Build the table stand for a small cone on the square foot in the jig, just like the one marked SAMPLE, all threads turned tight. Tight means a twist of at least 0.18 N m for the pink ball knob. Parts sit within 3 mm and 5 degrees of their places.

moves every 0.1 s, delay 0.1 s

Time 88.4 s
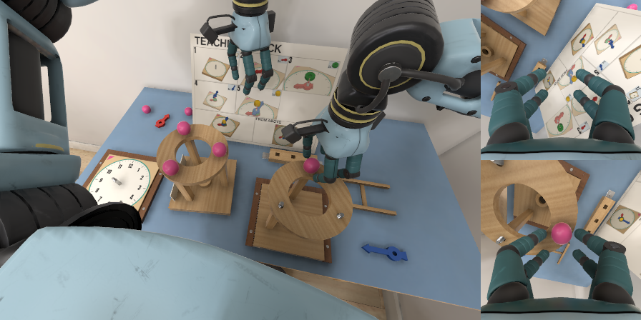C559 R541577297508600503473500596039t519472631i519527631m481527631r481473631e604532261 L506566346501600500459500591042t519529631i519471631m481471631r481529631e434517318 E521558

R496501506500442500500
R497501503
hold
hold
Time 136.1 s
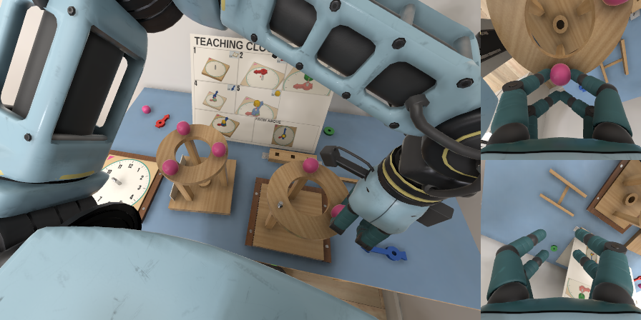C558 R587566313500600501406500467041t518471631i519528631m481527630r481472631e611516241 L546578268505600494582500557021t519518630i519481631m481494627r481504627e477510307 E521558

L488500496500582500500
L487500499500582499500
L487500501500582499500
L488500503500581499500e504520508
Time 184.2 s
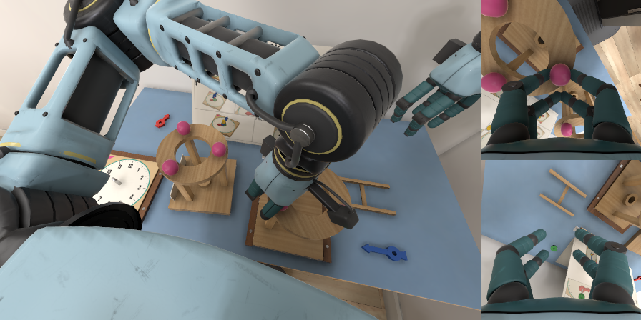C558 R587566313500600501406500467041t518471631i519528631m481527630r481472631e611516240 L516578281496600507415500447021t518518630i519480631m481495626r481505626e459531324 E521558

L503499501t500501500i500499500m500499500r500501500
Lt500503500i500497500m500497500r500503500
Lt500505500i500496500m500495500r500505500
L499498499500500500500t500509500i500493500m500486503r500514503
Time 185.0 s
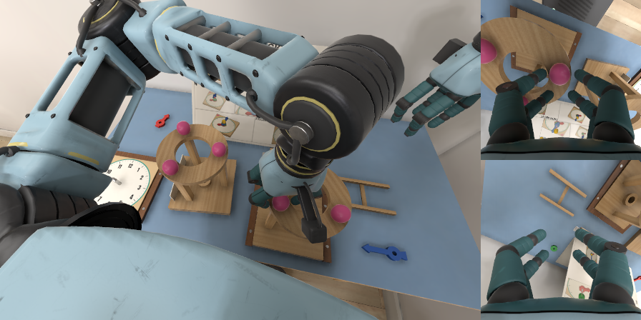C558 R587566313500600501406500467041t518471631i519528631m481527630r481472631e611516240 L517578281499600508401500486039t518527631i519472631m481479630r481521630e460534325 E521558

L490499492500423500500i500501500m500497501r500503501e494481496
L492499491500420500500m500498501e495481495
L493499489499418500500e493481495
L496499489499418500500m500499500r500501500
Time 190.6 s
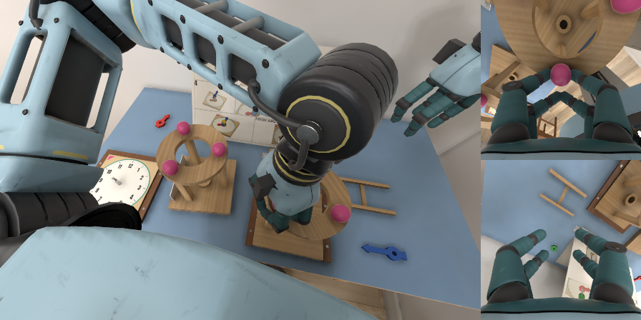C558 R587566313500600501406500467041t518471631i519528631m481527630r481472631e611516240 L514579276492600498520500402021t518518630i519481631m481495626r481505626e457524322 E521558

L501499510500582499500
L503500509500582499500e503519506
L505500508501582499500
L507499507501582500500
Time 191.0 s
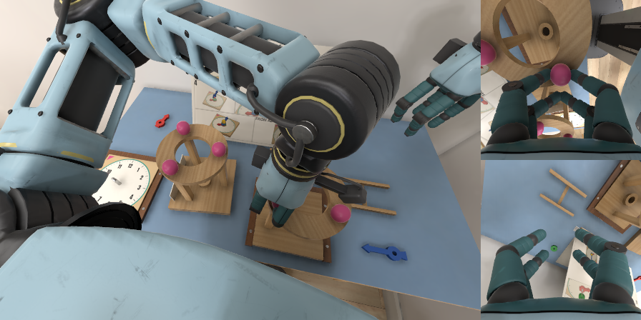C558 R587566313500600501406500467041t518471631i519528631m481527630r481472631e611516240 L515578279493600504447500415021t518518630i519481631m481495626r481505626e458529323 E521558

L508499505501578500500t500481492i500531484m500516490r500484490
L506499503501558500500t500493498i500511496m500506497r500494497
Lt500501500i500499500m500499500r500501500
Lt500503500i500497500m500497500r500503500
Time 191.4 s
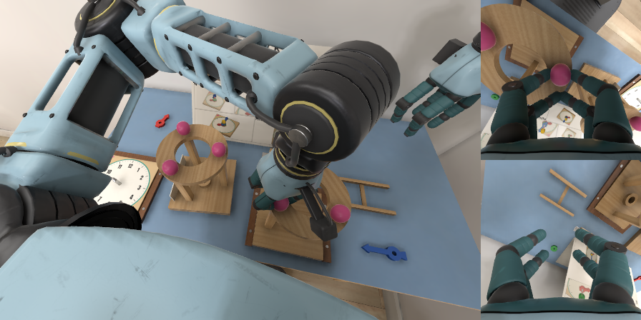C558 R587566313500600501406500467041t518471631i519528631m481527630r481472631e611516240 L517579281498600508402500480022t518518630i519480631m481494626r481505626e459534325 E521558

L500498500500504500500t500505500i500496500m500495500r500505500
L499498500500499500500t500509501i500494500m500486503r500514503
L498498499500493500500t500506501i500494500m500485504r500516504
L495498498500474500500i500497500m500486504r500514504
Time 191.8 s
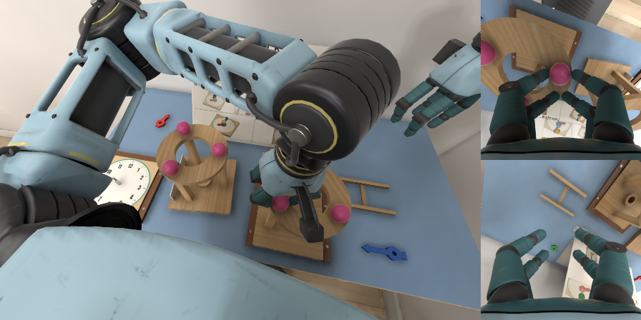C558 R587566313500600501406500467041t518471631i519528631m481527630r481472631e611516240 L518578282500600508400500492032t518524630i519475631m481489626r481511627e460534325 E521558

L493499496500452500500m500491503r500509503e496487498
L491499494499435500500i500501500m500494502r500506502e495484497
L491499493499426500500e494482496
L491499491499423500500r500502500e494483496
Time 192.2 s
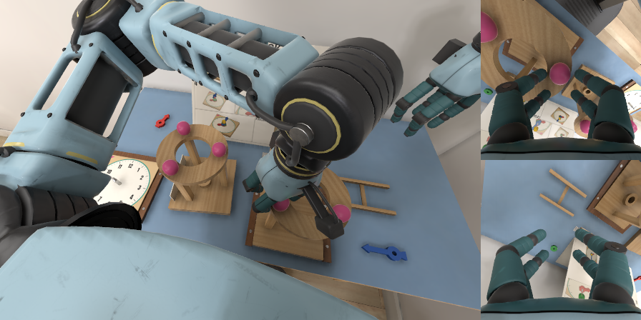C558 R587566313500600501406500467041t518471631i519528631m481527630r481472631e611516240 L516578281497600508410500455039t518527631i519472631m481475631r481525631e459531324 E521558

L493499490500421500500m500499500e495483495
L495500489500421501500e495482495
L498500488500421500500e495482494
L501500488499421500500e494481493
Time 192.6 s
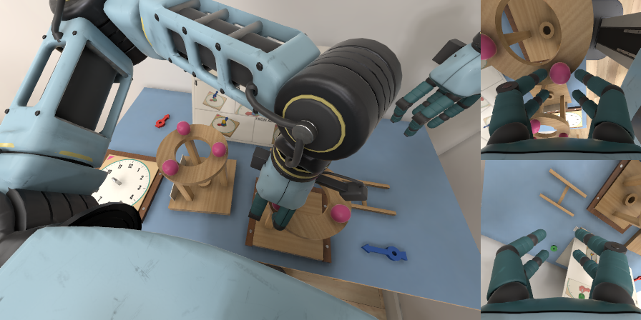C558 R587566313500600501406500467041t518471631i519528631m481527630r481472631e611516240 L514578278492600503472500404038t518527631i519473631m481473631r481527631e457526323 E521558

L503499489499421500500
L504499490499421500500
L506499491499421500500
L508499492500421500500e494477489
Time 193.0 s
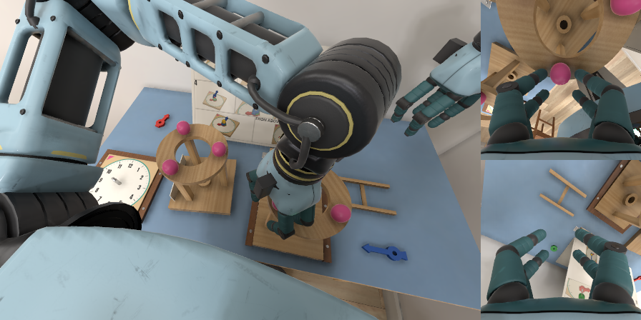C558 R587566313500600501406500467041t518471631i519528631m481527630r481472631e611516241 L515578275494600495561500421038t518527631i519473631m481473631r481527631e455518320 E521558

L509500494500421500500e494475487
L510499497500421500500e494474486
L510499499499421500500e494474484
L510499502499421500500
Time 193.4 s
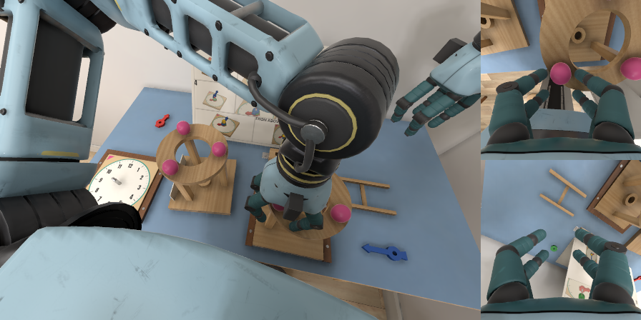C558 R587566313500600501406500467041t518471631i519528631m481527630r481472631e611516241 L518578273498600492598500482038t518527631i519473631m481473631r481527631e454512317 E521558

L510500504499421500500
L509500506500421500500
L507499508500421500500
L504499509500421500500e496470471
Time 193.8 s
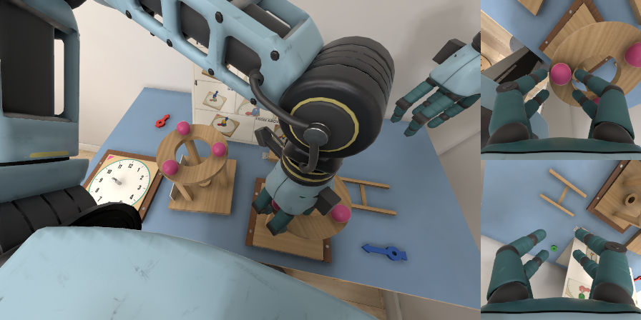C558 R587566313500600501406500467041t518471631i519528631m481527630r481472631e611516241 L521578274505600493579500561038t518527631i519473631m481473631r481527631e453505311 E521558

L502499510500421500500
L500500510500421500500
L499501510500424500500
L498501508500444500500
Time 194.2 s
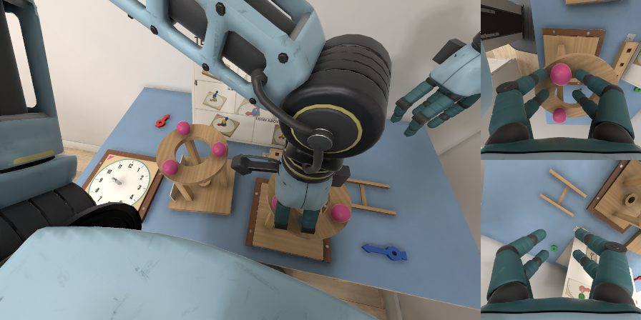C558 R587566313500600501406500467041t518471631i519528631m481527630r481472631e611516241 L523578277508600499508500600038t518527631i519473631m481473631r481527631e451495302 E521558

L498500505500467499500
hold
hold
hold
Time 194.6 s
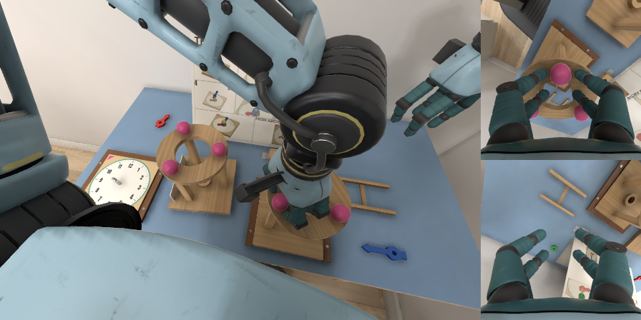C558 R587566313500600501406500467041t518471631i519528631m481527630r481472631e611516241 L522578279508600503461500592038t518527631i519473631m481473631r481527631e451491296 E521558

hold
Lt500494500i500506500m500506500r500494500
L500500499t500488500i500512500m500512500r500488500
Lt500488500i500512500m500512500r500488500
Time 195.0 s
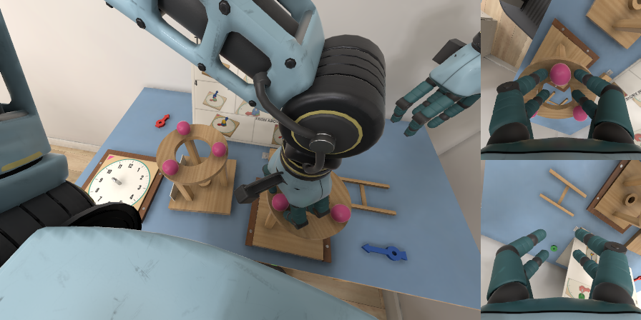C558 R587566313500600501406500467041t518471631i519528631m481527630r481472631e611516241 L522578279508600503460500592033t518524631i519475631m481475631r481524631e451491296 E521558

L499501499500501501500t500498499i500504499m500504499r500497499
L499501499500502501500t500491496i500518493m500514494r500486494
L499501498500507500500t500482490i500532483m500526485r500475485
L500500496500525500500t500476488i500538478m500531481r500469481
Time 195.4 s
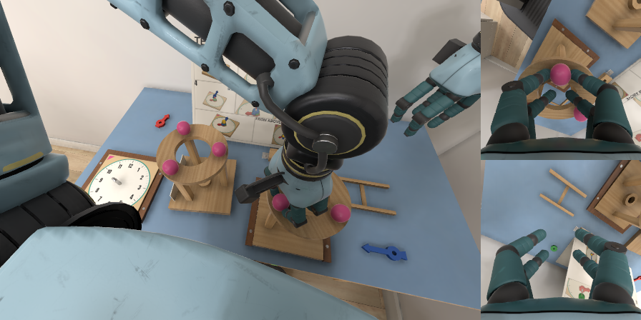C558 R587566313500600501406500467041t518471631i519528631m481527630r481472631e611516241 L522579279507600503461500592023t518519631i519480631m481488629r481512629e452491296 E521558

L500500493500545500500i500536479m500521486r500479486
L499499491501561500500t500475489i500538478m500522487r500478487
L498499490501570500500
L496499489500573499500
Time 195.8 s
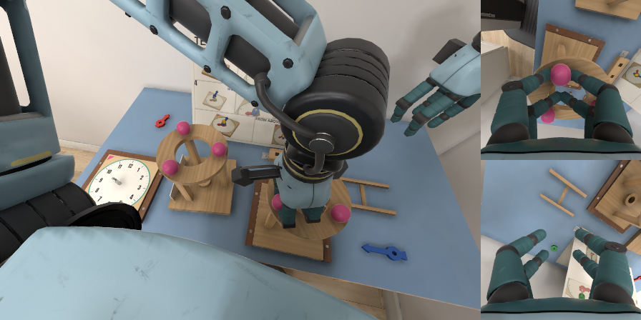C558 R587566313500600501406500467041t518471631i519528631m481527630r481472631e611516241 L523579277508600500505500600021t518518630i519481631m481495626r481505625e452494301 E521558

L494499490500574499500e502528528
L492500491500574499500e502527525
L491500492500574500500e503526522
L490500494500575500500
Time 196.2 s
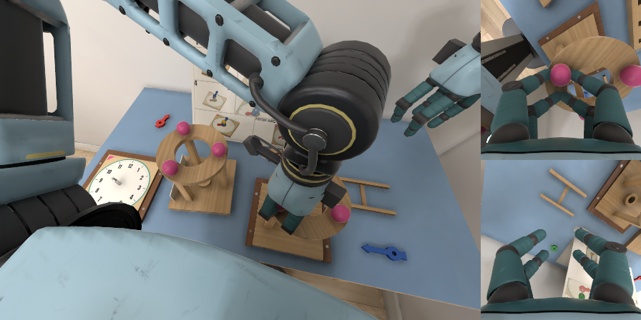C558 R587566313500600501406500467041t518471631i519528631m481527630r481472631e611516240 L521579274506600494574500568021t518518630i519481631m481495626r481505626e452503310 E521558

L489500495500575500500
L488499498500575499500
L488500500500574499500
L488500502500574500500e504523513
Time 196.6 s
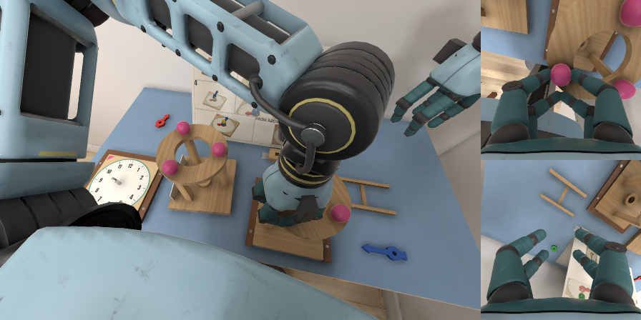C558 R587566313500600501406500467041t518471631i519528631m481527630r481472631e611516240 L518579273499600492599500485021t518519630i519481631m481495626r481505626e454513317 E521558

L489500504501574500500e505521511
L490500505501575500500e505520510
L491500506500572500500e505520509
L493500506500560500500
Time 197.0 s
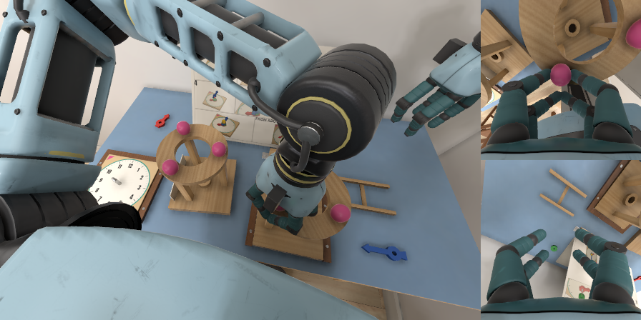C558 R587566313500600501406500467041t518471631i519528631m481527630r481472631e611516240 L515579275493600496559500420021t518518630i519481631m481495626r481505626e456520320 E521558

L495500505500546500500
L497499504500534500500
L498499503500528500500
L498500503500525500500
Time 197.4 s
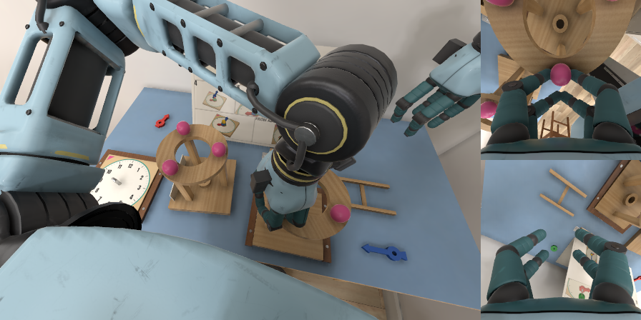C558 R587566313500600501406500467041t518471631i519528631m481527630r481472631e611516240 L514579276492600498522500403021t518518630i519481631m481495626r481505626e456523322 E521558

L498500503500525500500
L498500503500525500500
L498499503500525500500
L499499503500524500500
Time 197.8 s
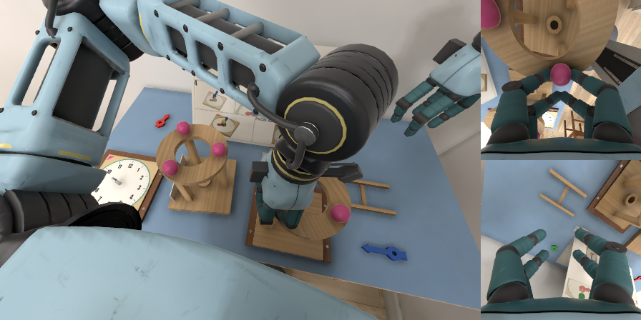C558 R587566313500600501406500467041t518471631i519528631m481527630r481472631e611516240 L514579278491600501493500400021t519518630i519481631m481495626r481505626e457525323 E521558

L499500503500524500500
L499500503500525500500
L500500503500524499500
L499500502500518499500
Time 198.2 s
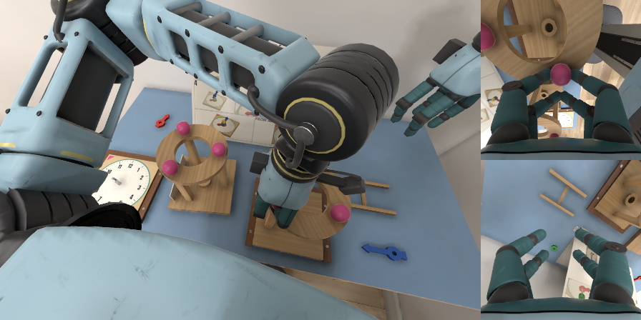C558 R587566313500600501406500467041t518471631i519528631m481527630r481472631e611516240 L514579279492600503468500405021t519518630i519481631m481495626r481505626e458528323 E521558

hold
hold
L499499499
Le500497499
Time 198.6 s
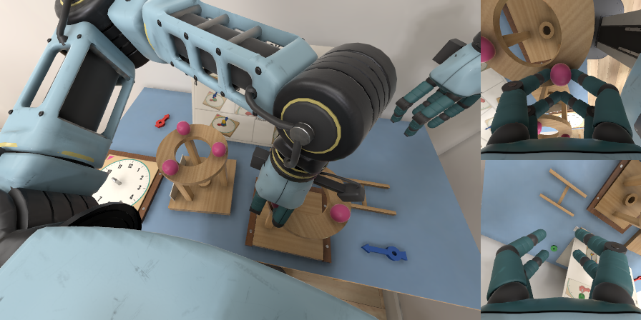C558 R587566313500600501406500467041t518471631i519528631m481527630r481472631e611516240 L514579279493600503460500408021t519518630i519481631m481495626r481505626e458528324 E521558

hold
hold
hold
L499500500500507500500
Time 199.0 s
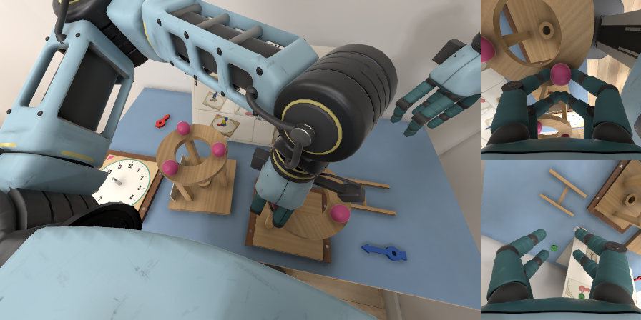C558 R587566313500600501406500467041t518471631i519528631m481527630r481472631e611516240 L514579279493600503460500408021t519518630i519481631m481495626r481505626e458527323 E521558

L499500501500512500500i500539477m500522485
L499499501500513500500
hold
hold
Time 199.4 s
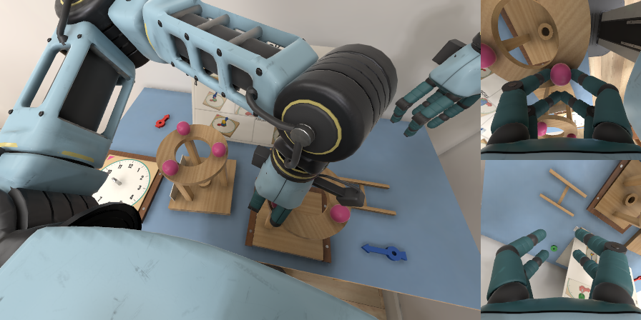C558 R587566313500600501406500467041t518471631i519528631m481527630r481472631e611516240 L514579279493600504451500413022t519519630i519481631m481495626r481505626e458528323 E521558

hold
hold
hold
L499500499500496500500
L498500498500491500500
